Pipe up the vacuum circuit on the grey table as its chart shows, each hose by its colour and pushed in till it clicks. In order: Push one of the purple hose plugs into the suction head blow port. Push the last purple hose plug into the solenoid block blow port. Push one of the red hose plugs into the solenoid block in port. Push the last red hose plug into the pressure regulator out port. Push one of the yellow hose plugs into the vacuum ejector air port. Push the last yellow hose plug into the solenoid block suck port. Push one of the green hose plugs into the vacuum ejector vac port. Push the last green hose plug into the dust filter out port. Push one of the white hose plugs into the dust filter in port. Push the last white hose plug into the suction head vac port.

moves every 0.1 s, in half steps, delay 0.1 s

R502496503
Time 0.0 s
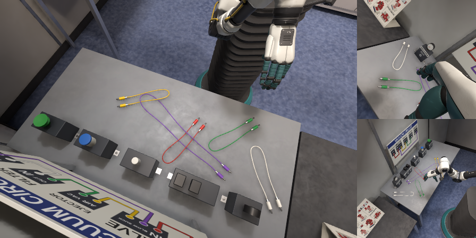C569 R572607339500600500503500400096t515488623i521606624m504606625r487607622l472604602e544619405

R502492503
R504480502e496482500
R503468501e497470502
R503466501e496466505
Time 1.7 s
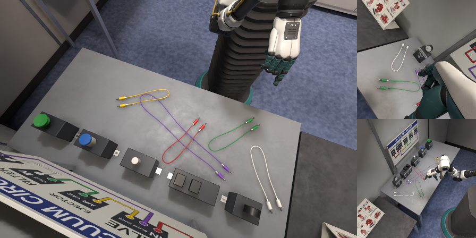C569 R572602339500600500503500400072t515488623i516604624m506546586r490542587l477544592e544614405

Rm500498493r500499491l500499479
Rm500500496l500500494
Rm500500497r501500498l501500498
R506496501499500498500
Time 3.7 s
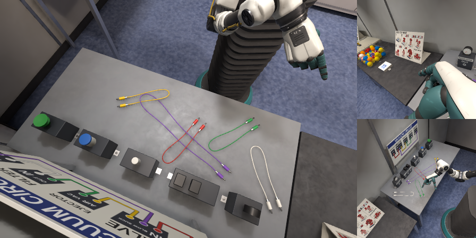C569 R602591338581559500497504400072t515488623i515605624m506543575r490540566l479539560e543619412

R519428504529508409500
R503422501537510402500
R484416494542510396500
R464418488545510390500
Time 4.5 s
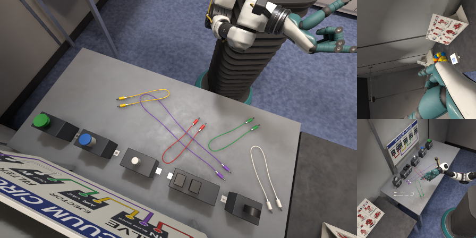C569 R592558333574435484526550417072t515488623i515605624m506543575r490540566l479539560e543625423

R391484475549504380500
R385504477546504380500
R384524480544504381500
R384544482541504380500
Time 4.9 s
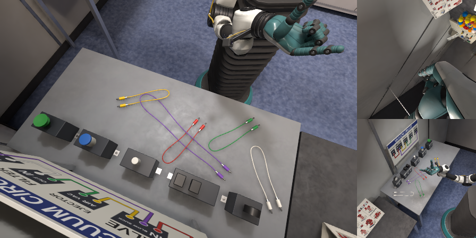C569 R567556326509411455562541433072t515488623i515606624m506543575r490540566l479539560e547629430

R386562483539504380500
R392580484538504378500
R403596487534504380500
R415608486533504381500
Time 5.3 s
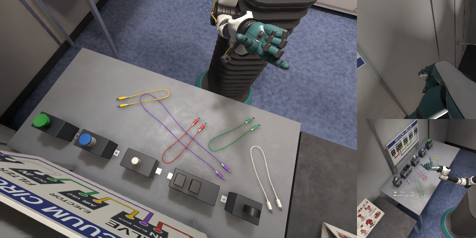C569 R542571321447447434578500438072t515488623i515606624m506543575r490540566l479539560e551632436

R432616487533506386500
R446622487533506388500
R465622487532506391500
R479618485532508396500
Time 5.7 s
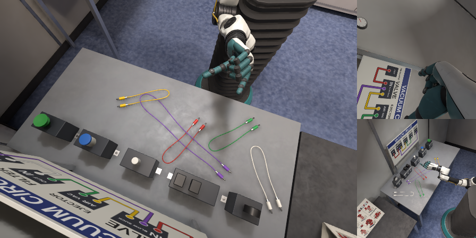C569 R528597318429513430560460431072t515488623i515606624m506543575r490540566l479539560e553633439

R492608488532508403500
R505596490532508413500
R515586493532508420500
R521572496530508428500
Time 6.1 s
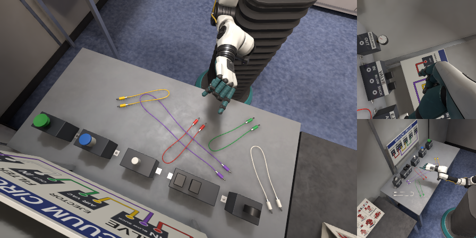C569 R527620316452567443526448418072t515488623i515606624m506543575r490540566l479539560e551632436

R526562500530506433500
R530552502530506440500
R531544504529504445500
R530536506528504451500
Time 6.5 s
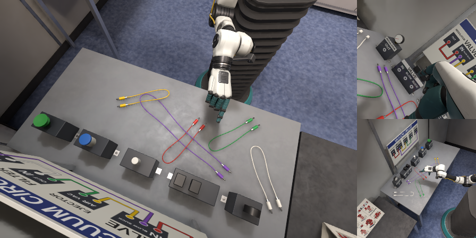C569 R533634317485591461502461408072t515488623i515606624m506543575r490540566l479539560e548630431

R530530509527504457500
R531522511524504460500
R529516512523502466500
R526512511521502470500
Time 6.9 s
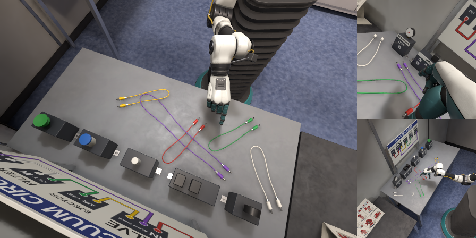C569 R540641319512597478490479403072t515488623i515606624m506543575r490540566l479539560e546628428

R524508511519502474500
R522506512516502477500
R518502510515500483500
R514500510513500487500
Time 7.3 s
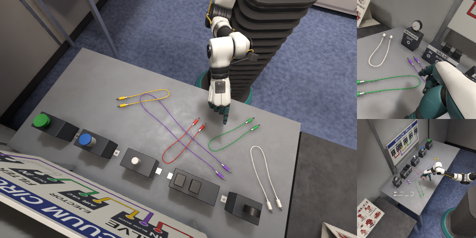C569 R545643322528595490486494401072t515488623i515606624m506543575r490540566l479539560e543627425

R510498508508500490500
R508498505506500494500
hold
hold
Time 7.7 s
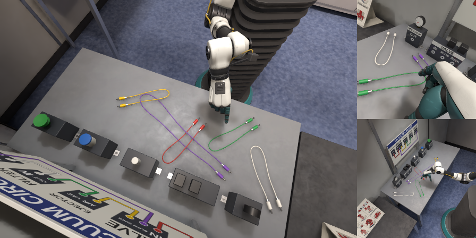C569 R547643323534594496486500401072t515488623i515606624m506543575r490540566l479539560e542626424

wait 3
R502496503
R503494505
hold
hold
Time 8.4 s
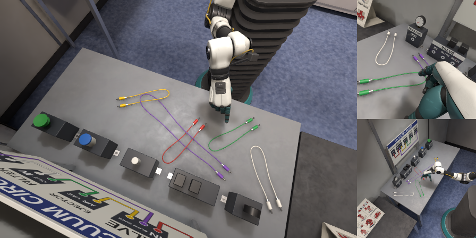C569 R547643323534594496486500401072t515488623i515606624m506543575r490540566l479539560e543626424

R503496501
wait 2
B505500500
B513500501
B522501501
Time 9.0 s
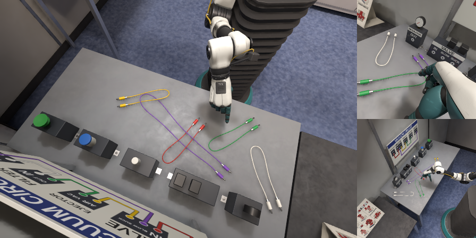C569 R547642322534594495486500401072t515488623i515606624m506543575r490540566l479539560e543626423

B529501501
B536501502
R502500496500500500500 B541502502
B545502502
